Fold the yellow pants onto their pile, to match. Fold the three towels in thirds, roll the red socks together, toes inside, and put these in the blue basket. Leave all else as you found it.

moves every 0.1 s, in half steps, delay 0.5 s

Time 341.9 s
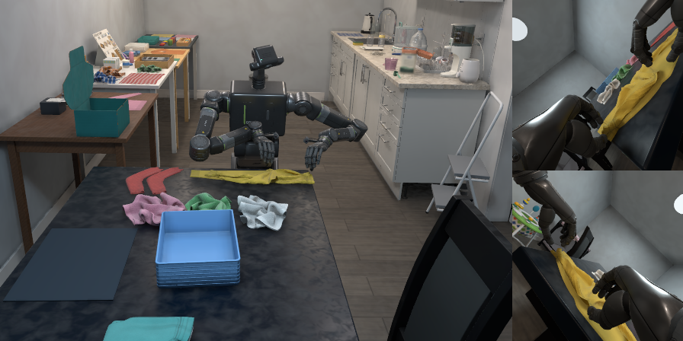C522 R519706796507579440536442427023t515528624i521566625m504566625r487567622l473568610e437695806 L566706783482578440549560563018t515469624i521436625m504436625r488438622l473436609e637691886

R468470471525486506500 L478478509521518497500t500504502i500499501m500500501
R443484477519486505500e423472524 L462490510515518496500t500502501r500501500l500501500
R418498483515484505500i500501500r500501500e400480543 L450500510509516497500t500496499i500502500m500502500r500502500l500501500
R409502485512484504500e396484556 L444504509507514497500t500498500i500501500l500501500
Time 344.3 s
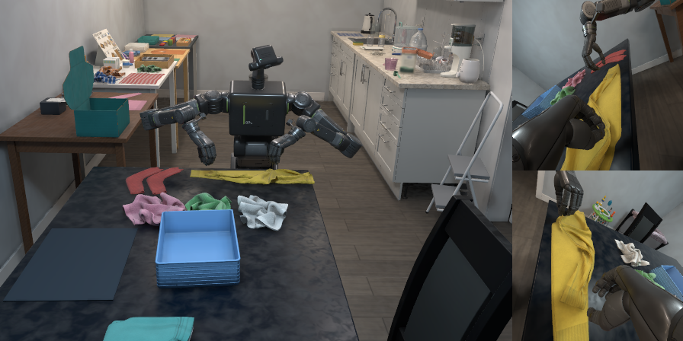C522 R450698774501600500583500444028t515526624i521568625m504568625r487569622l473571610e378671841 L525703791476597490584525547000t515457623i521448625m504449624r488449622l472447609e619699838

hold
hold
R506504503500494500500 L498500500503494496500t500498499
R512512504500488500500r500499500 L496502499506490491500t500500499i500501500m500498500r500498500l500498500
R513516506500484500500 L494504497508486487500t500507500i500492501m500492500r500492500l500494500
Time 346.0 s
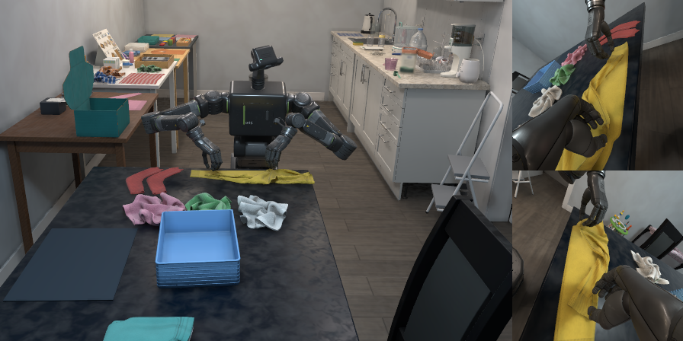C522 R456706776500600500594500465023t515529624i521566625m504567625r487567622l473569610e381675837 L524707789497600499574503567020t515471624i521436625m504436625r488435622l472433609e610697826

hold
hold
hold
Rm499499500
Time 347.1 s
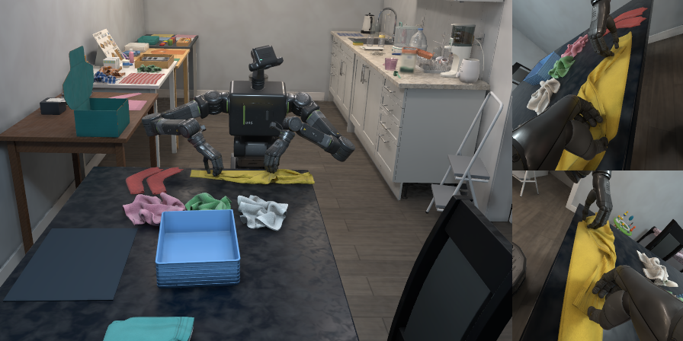C522 R457712776500600500594500467023t515528624i521566625m504566625r487567622l473569610e381677837 L523712789500600500570500571027t515474624i521433625m504432625r488432622l472429609e608699826

R502500502t501513497i499494499m501496499 L502502502t500498500i499500500m501500500r500503500l500504500
Ri499494499 Lt501493498i499503499m500502499r500503500l501503500
Rt500506498r500498500l500498500 L502502502t500502500i500500501m500501500r500497500l501497500
Rt500500501i500499500m500498500r500498500l500498500 Lt500501500i500499500m500499500r500499500l500498500
Rt500496501r500498500 Lt500499500i500501500m500500501r500501500l500501500
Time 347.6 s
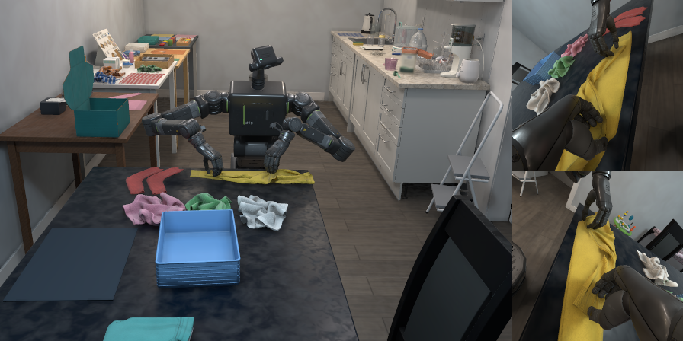C522 R457713776500600500594500467023t515528624i521566625m504566626r487566622l472568610e381677837 L523713789500600500570500571027t515474624i521433625m504432625r488432622l472430609e608699826

R500500502t499495502i501501501m500499500r500498500l500498500 Lt500493499i500503499m500501500r500503500
Rr500498500l500498500 Lt500494499
Rt500497501
Rt500498501i500501500 Lt500500501i500501500r500501500l500502500
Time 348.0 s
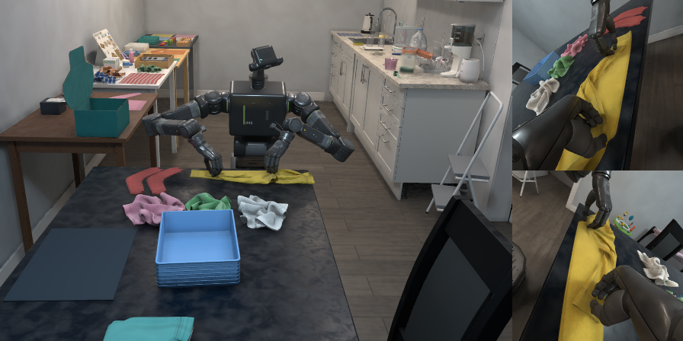C522 R457713776500600500594500467006t516540621i520559624m504562625r487560622l472562610e381677837 L523713789499600500570500571019t516468623i521435625m504434624r488437622l473435609e608700826

Rt500498501r500499500 Lt500502500r500501500
Rr500499500 Lt500498500i500502500m500502500
Rt500498500i500502500m499500500r500503500l500503500 Lt500496499i500503499r500502500l500501500
Rt500498501i500501501r500505500l500505500 Lt501491498i500506499m500503500
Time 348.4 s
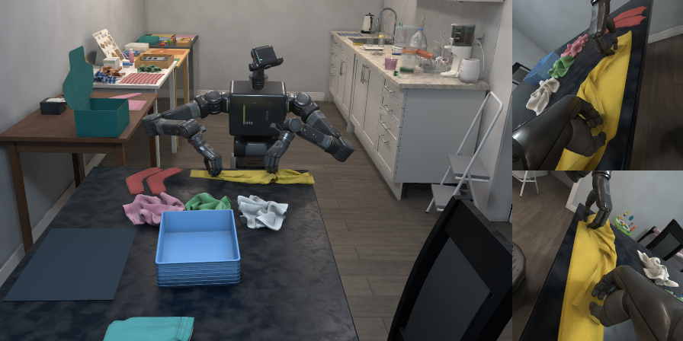C522 R457713776500600500594500467010t515535623i521560625m504561625r487557622l472559610e381677838 L523713789499600500570500571015t515465623i521436625m504434625r488438622l473436609e608700826

Rm500500501 Lt501487496i500508498m500505499l500501500
Rt500499500i500502500r500499500l500499500 L500500502t501488495i500508498r500501500
Rt501508498i500497499m500497500r500496500l500495500 Lt501491496i500506498m500505499r500502500l500502500
Rt501515496i500493498m500495499r500495500 Lt501495499l500502500
Rt501515495m500495498 L502500502t500499500m500502500r500502500
Rt501510497 Li500502499r500502500l500502500
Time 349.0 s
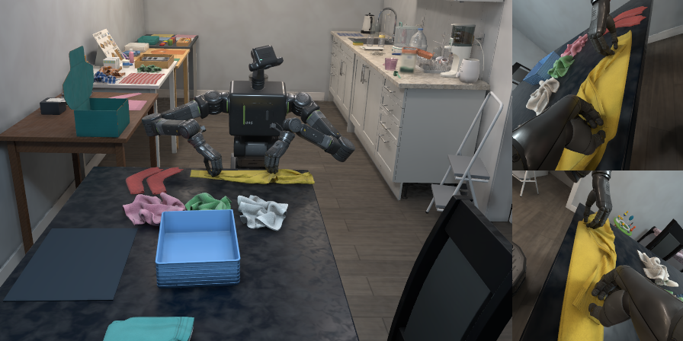C522 R457713776500600500594500467013t515533624i521561625m504562625r487560622l472562610e381677838 L523713789499600500570500571007t516460622i521440624m504436624r488440622l472438609e608700826

Rt500502500r500498500l500498500 Lt500501501i500502500r500502500l500502500
R502500502t500497501i499500500m500500501 Lt500504502i500500501m500500501
Rt500496502 Lt500505502m500499501
Rt500495502i500501501r500499500 Lt500504502r500501500l500501500
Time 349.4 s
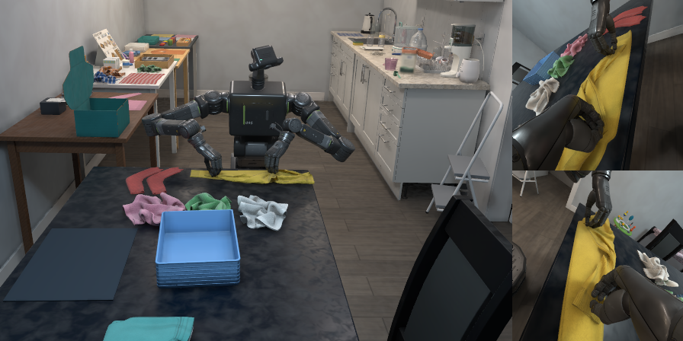C522 R457713776500600500594500467000t516542622i521557624m504559625r487557622l472558610e381677838 L523714789500600500570500571000t516452620i521444623m504441624r488442622l472440609e608700826

Rt500496502m500501501 Lt500505502i500499501r500502500
Rt500499500r500499500l500499500 Lt500500501i500501500m500501500
Rt500499500m500500501r500499500l500498500 Lt500498499l500501500
Rt500503499i500498500m500499500 Lt501492497i499504498m500503499
Rt500506498i500496499m500498499r500499500 Lt501489496i499506498m500503499r500501500l500501500
Rt501511496i500494498m500497499 Lt501489496i499507498m500504499
R500498502t501513495i499493497m500496498
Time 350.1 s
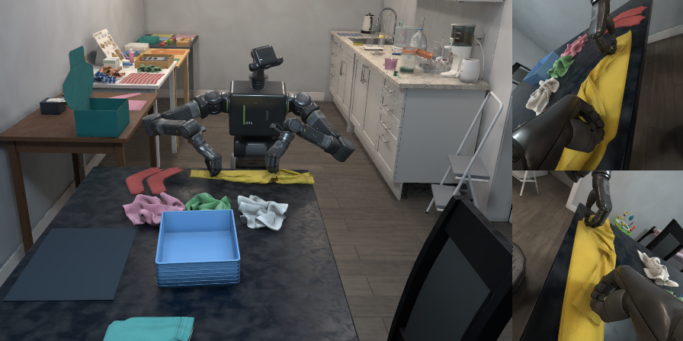C522 R457713776500600500594500467000t516541623i521556625m504557625r487554622l472556610e381677838 L523713789499600500570500571001t515459623i521444625m504441624r488445622l472443609e608700827

Rt502512495i499493497 Lt502491496i500508497r500501500l500501500
Rm500497499r500499500 Lm500502500
R502500500 Lr500501500
Ri500492497 Ll501501500
Rl500499500
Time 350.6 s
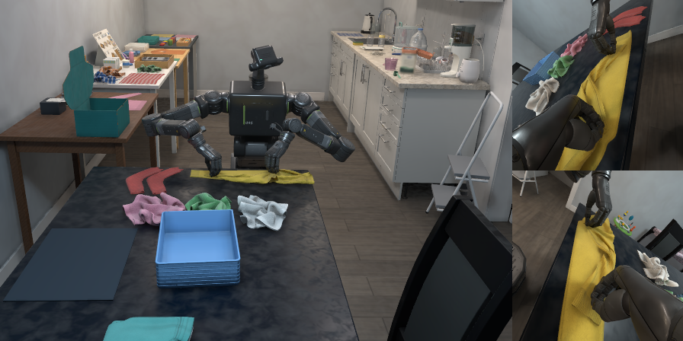C522 R457713776500600500594500467000t515545622i521554624m504555624r487553622l472554610e381677838 L523714789499600500570500571000t515453621i520445624m504444623r488446622l472444609e608700827

Lt502491496
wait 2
R498488502 L502488500
R495478503 L502478498
R493470503 L501470496498498500500
R491466503498500498500 L501468494i499508497
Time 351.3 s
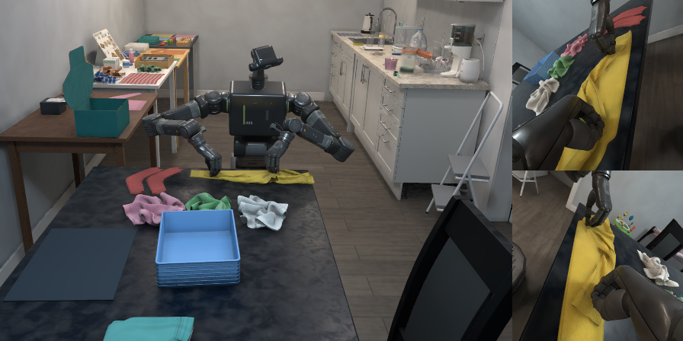C522 R457713776500600500594500467000t515548621i521555625m504553624r487552622l472553610e381678837 L523713789499600500570500571000t515452621i521445624m504446624r488447622l473445609e608700827

R479458495497502493500 L501462484
R471458491495502491500t500495504i500497501m500498502r500495500l501496500 L502462478t501508504i500500501m500501501r500504500l500503500
R479476495497502493500 L500476486t501506504i500502501m500503501r500505500l500505500
Ri500496500m500497501r500500499l501500500 L501492496i500503501r500503500
Rt501504499i499495498m500498499r500503500 Lt501501501i500505500m500503500r500499500l500499500
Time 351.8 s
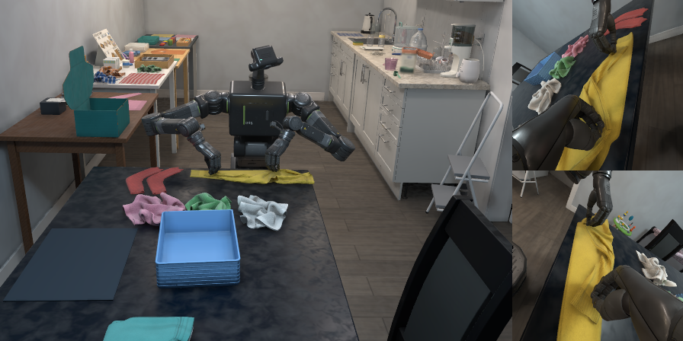C522 R456710777500600500594500467000t515548621i521555625m504553624r487552622l472553610e381676838 L523710788500600500570500572000t514451620i521445624m504445624r488447622l473445609e608698825

Rt501504499m500498499 L502498502500500500500t501494498i499505498
L502498502t502485494i499509496m501504498
Lt502488496i499507497
R503500505t501502499i500497499m500500499r500501500l499501500 L502500502t501497499i500503499m500501499
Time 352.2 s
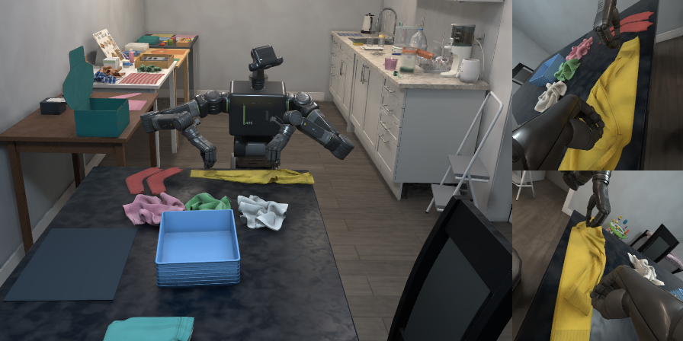C522 R452704775504600498594495466000t515544624i522555626m504552626r487548622l472551610e379674840 L523704785500600500569500572000t514456623i521445625m504446625r487450622l473448609e606695821

R509502508500502502500t501500499 L501502506t501498500i500503499m500501500
R513504510502504502500t501493500i500504500m500506500r500507500l500505500 L501504508
R512504512502504502500m500503500r500503500 L503504509m500501500
R512504512502504502500t500493500i500505500m500506500r500506500l499507500 L503504507t501497499i500503499
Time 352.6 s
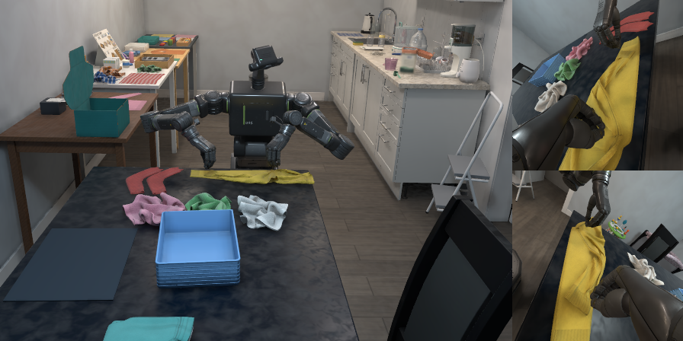C522 R452704775505600498594495466000t514544624i521553625m504551625r487551622l473553610e379674840 L523704785500600500569500572000t514456624i521447625m504449625r487449622l473447609e606695821

R510504512t500496500m500503500l500503500 L503504507
R513504510502502502500t500495500i500505500m500507500r500507500l500506500 L501504508
R511504510501502504500m500504500r500503500l501502500 L501504508
R513504510501504504500t500494500i500506500m500506500r500506500l500507500 L503504509
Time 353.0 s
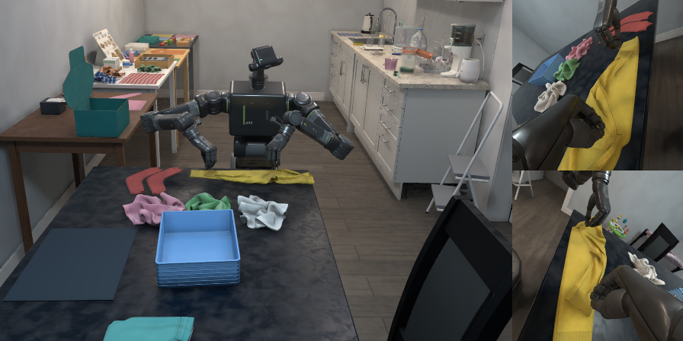C522 R453704776504600498593496465000t515542624i521553625m504552625r487553622l472554610e379674840 L523705786500600500569500572000t514456624i521447626m504449625r487449622l473447609e606695822

R512504512t500490500i500509500m500509500r500509500l501508500 L503504509
R511510510500502502500t500491500i500509500m500509500r500510500l501508500 L501510508
R505518507500502502500l500507499 L501518506
R501526504500504500500t500497500 L501526506i499502499
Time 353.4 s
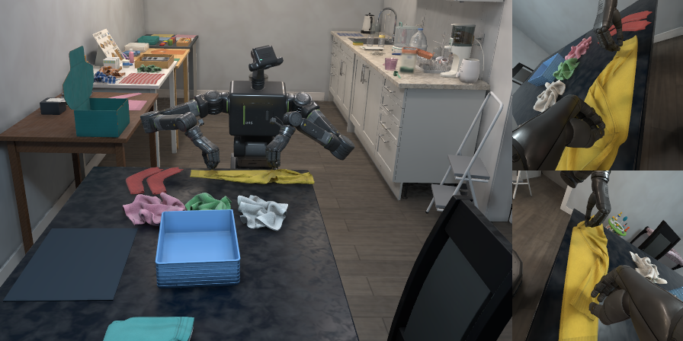C522 R455706778502600499593498463009t515535624i521559625m504558625r487559622l472560610e379675840 L524706787500600500569500572000t515456624i522447626m504449625r487449622l473447609e607696822

R499526504l499503500 L501528506
R500518502500502500500 L501518506
L501508504t501493497i500505498m500502499r500504500l500504500
Lt502485494i499510496m500504498
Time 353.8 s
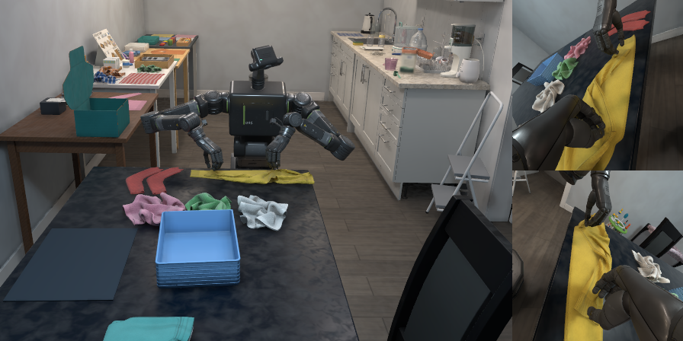C522 R457707780500600500592500461028t515526624i521568625m504568625r487569622l473569610e379675840 L524707788500600500569500572000t515456624i522447626m504449625r487449622l473447609e607697823

R502498502 Lt503482492i499511495m501505497
Lt503483493i499511496
hold
R502500502
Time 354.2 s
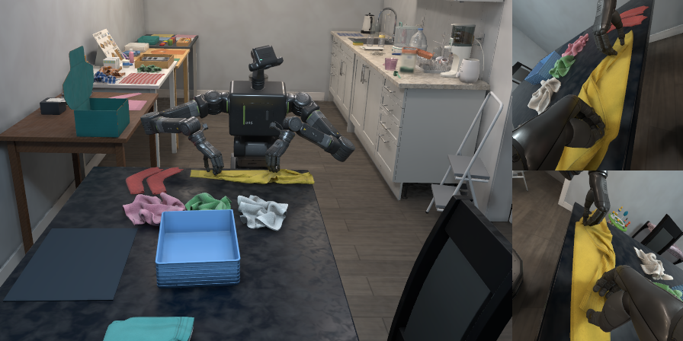C522 R457712780500600500591500459033t515523624i521571625m504570625r487572622l472574609e379677841 L524713789500600500569500572000t515456624i521446626m504449625r487449622l473447609e608699826

R502502502 L502500502
R500504502 L502504502
R500504500t500501500i500499500r500498500l500499500 L500506500
R500504500t500504499r500494500l500494500 L500504500
Rt501510498i500495499m500498500 L500504502m500505498
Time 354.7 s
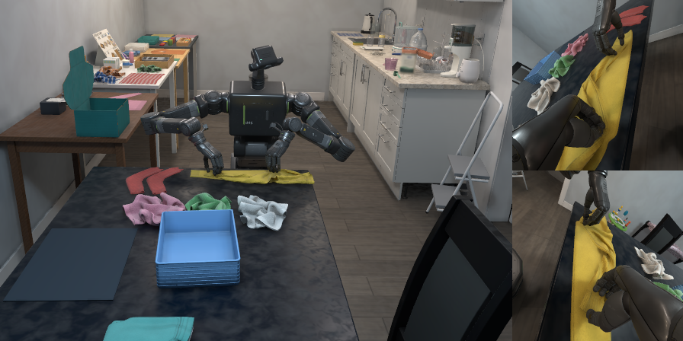C522 R457713780500600500591500459033t515523624i521571625m504570625r487572622l472574609e379677841 L524713789500600500569500572000t514452623i522447626m505449625r487453622l472451609e608699826

Rt501515497i500493499m501497500
R500504502t501514497i500493499
Rt501513496i499492498m500496499r500498500l500498500 L502504502
Rt501509497i499492498m500495499r500497500l500497500
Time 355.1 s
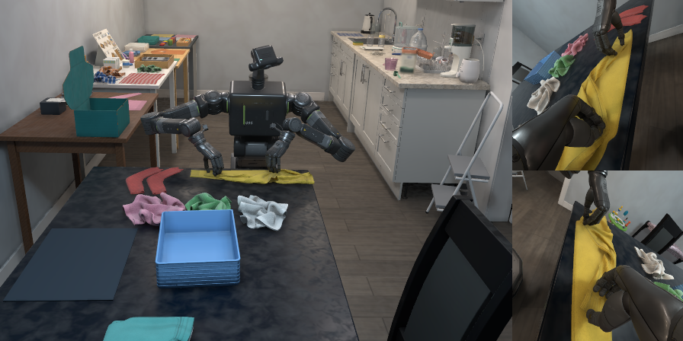C522 R457713780500600500591500459033t515523624i521571625m504570625r487571622l472574609e379677841 L524713789500600500569500572000t514452623i522447626m505449625r487453622l472451609e608700827

Rt501507498i500493498r500497500l500496500
Ri500495499m500496500r500497500
R500502502t500504499i500495499m500497500r500497500l500497500
Rt500504499m500497500 L502502502
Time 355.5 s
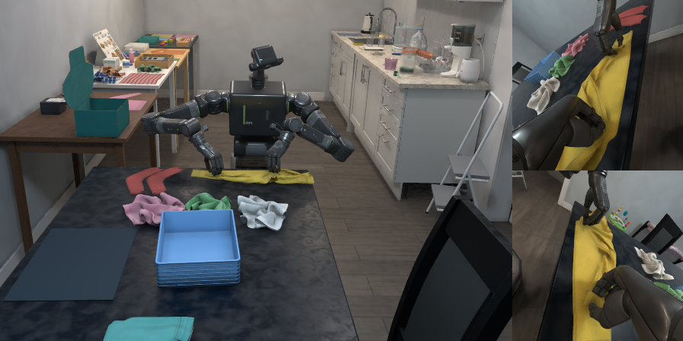C522 R457714780500600499591499459016t516536622i521566625m504568624r487566622l472568609e379677841 L524713789500600500569501572000t514452623i522447626m504449625r487453622l472451609e608700827

R500504502i500495499r500498500l500498500
Ri500494499m500498500r500498500l500498500
Rt500505499m500497500r500498500 L500504502
Rt500506498i500493498r500498500
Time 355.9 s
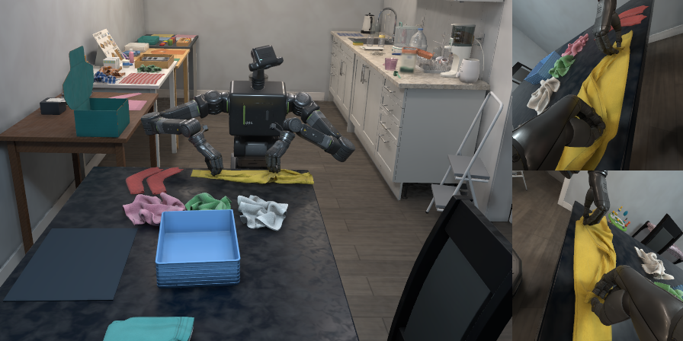C522 R457714780500600499591499459003t517544620i521561623m504563624r487562622l472564609e379677841 L524713789500600500569501572000t514452623i522447626m504449625r487453622l472451609e608700827

R497502504t500507498r500498500l501498500
Rt501508497i499492498m500497499r500497500
R498504502
Rl500499500
R498504502m500498500l500499500
Ri500492498m500498500
Rt501509497r500499500l500499500
Ri500491497m500498499l500499500
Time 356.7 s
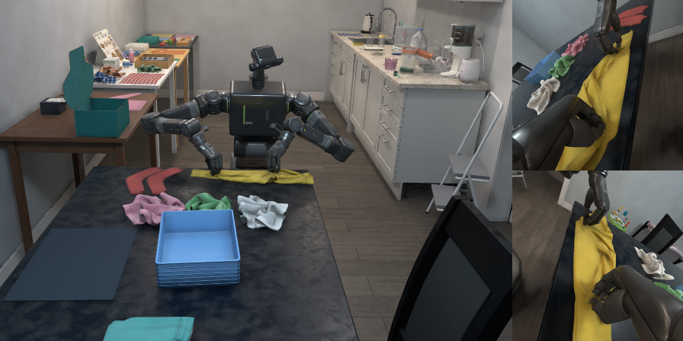C522 R457714780500600499591499459000t516544621i521560624m504559624r487558622l473560610e379677841 L524713789500600500569501572000t514452623i522447626m504449625r487453622l472451609e608700827

Rm500497499r500498500l500498500
R498502502t501510496i499490497
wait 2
R498492502
R495482503t501511496r500499500
R495472503m500497500
R496466501500500500500l500499500
R492450499498496489500i500489496r500499500
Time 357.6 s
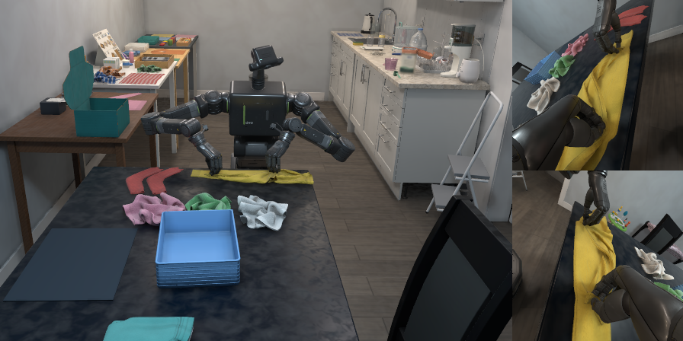C522 R457713780500600500591499459000t516544621i521559625m504557624r487555622l473556609e379677841 L524713789500600500569501572000t514452623i522447626m504449625r487453622l472451609e608700827

R488432496495490479500t501511495l500498500
R487420496492488472500i500488496m500497498r500499500
R487420496491488470500
R488418496493488470500
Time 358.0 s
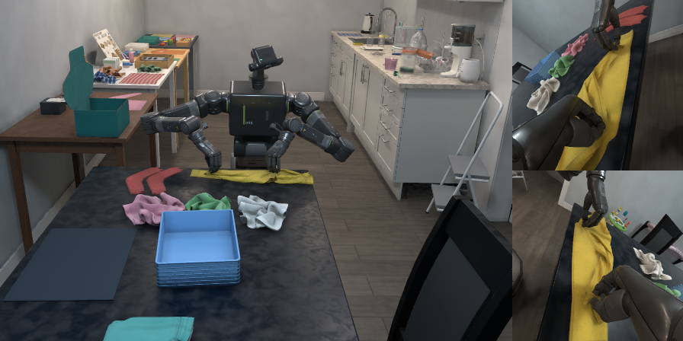C522 R456710780500600500591500459000t516544622i520559625m504556624r487554622l473556609e379676841 L524713789500600500569500572000t514452623i522447626m504449625r487453622l472451609e608700827

R489414494493488468500
R491414494493488468500m501498499
R491420494495488471500e500494498
R494448497497492481500
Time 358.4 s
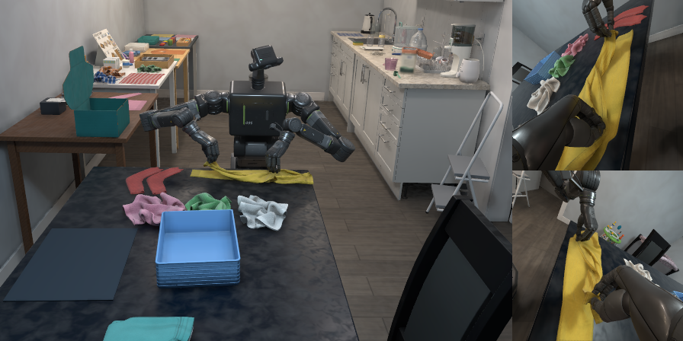C522 R455697779514599496593485465000t516545622i521559625m504555624r487553622l473554609e377674844 L524713789500600500569500572000t514452623i522447626m504449625r487453622l472451609e608700827

R500476500
hold
R502498502500500500500
hold
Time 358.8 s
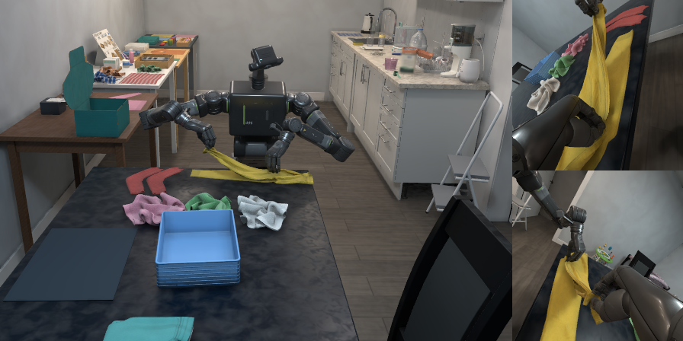C522 R453680778536593493590464474000t516545621i522559625m504555624r487553622l473554609e376673845 L524713789500600500569500572000t514452623i522447626m504449625r487453622l472451609e608700827

hold
hold
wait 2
R492528499499496506500
R480558497496492510500 L504504501
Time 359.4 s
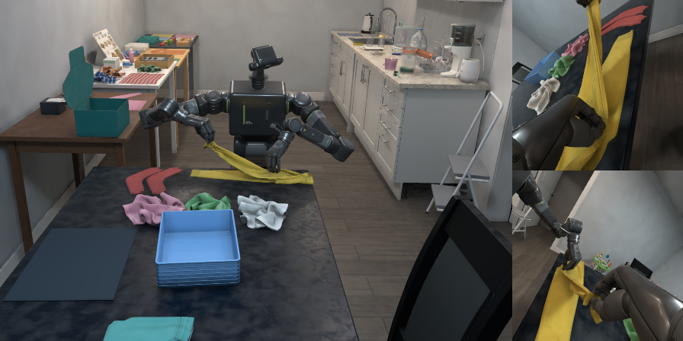C522 R453675778541591494588458477000t516545621i522559625m504555624r487553622l473554609e376672845 L523713789500600500569501572000t514452623i522447626m504449625r487453622l472451609e608700827

R474578496496488512500
R476576500496488513500 L504506501502502498500
R481574505499488520500
R487572508502488527500
R490570511501488531500
R492568513501488531500
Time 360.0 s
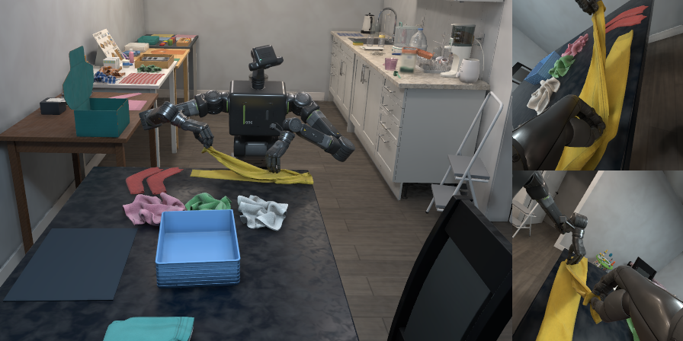C522 R450683777538592494590462480000t516545621i522559625m504555624r487553622l473554609e376673846 L524713789500600500570501572000t514452623i522447626m504449625r487453622l472451609e608700827

R495556517502490527500
R499542520502490523500e501498492
R501532518503492521500
R499528516503494519500i499489496
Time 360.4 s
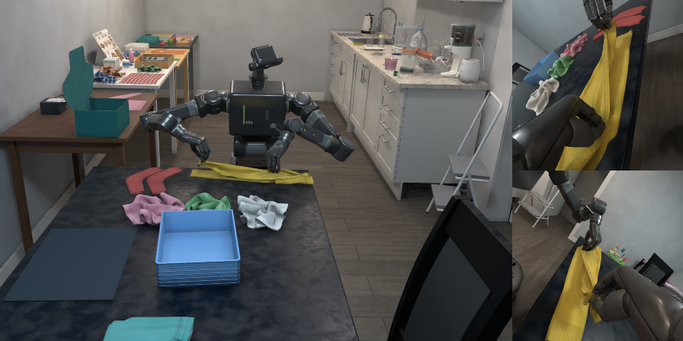C522 R445698778525597497596475488000t517545622i522558625m504555624r487553622l473554609e377676846 L524713789500600500570500571000t514452623i522447626m504449625r487453622l472451609e609699827

R498516512502496512500t500507498i499491497m500499500r500501500l500502500
R497506508t499496501i499498499m500503501r500505500l500506500
R495498503t499489503i500502500m500505502r500508500l500508500
R494498501i500502500
